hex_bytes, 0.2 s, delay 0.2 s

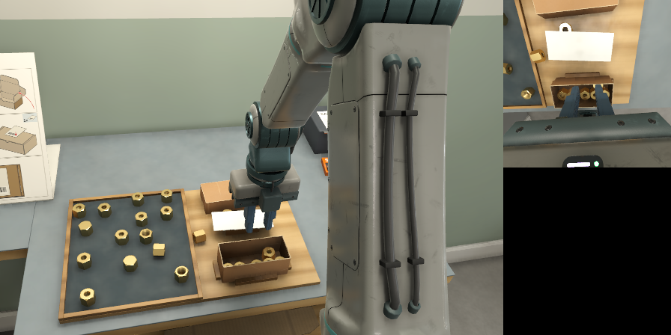R 66 612 562, 0 100 1, 96 0 27, 25. Base. Camera 1509, 6 65 76, 100 -9 0

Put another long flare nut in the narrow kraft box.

9AF658875815804701C55800800800
